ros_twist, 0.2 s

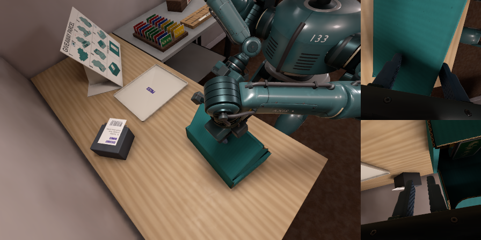R 423 -107 124, 80 -10 -59, 12 99 -1, 21. L 511 62 178, -31 4 -95, -94 12 32, 60. Base. Camera 746 175 617, -29 -48 -83, -74 66 -12

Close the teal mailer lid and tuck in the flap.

right_twist: {linear: {x: 0.007, y: -0.172, z: 0.060}, angular: {x: 0.17, y: 0.45, z: -0.05}}
right_gripper: {position: 0.021}
left_twist: {linear: {x: -0.059, y: 0.008, z: -0.045}, angular: {x: -0.08, y: -0.62, z: -0.02}}
left_gripper: {position: 0.059}
cmd_vel: {linear: {x: 0.000, y: 0.000}, angular: {z: 0.00}}
